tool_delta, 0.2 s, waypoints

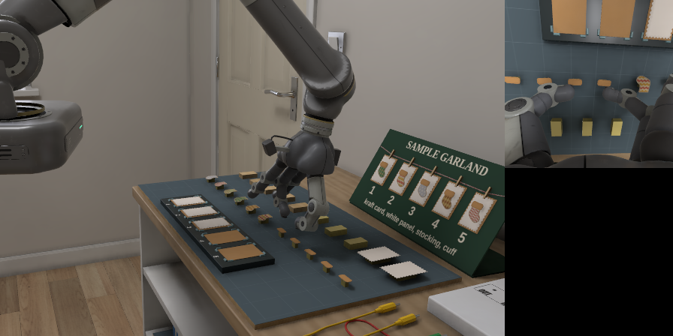R 83 373 984, -21 98 -4, -41 -5 91, 42, tips 0 -34 158, 30 123 159, 0 31 161, -30 124 157. Base. Camera 427, 1 26 96, 100 -2 0

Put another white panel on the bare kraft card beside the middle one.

R468460492502503500501t500500500i500503498m500500500r500499501 B500500500
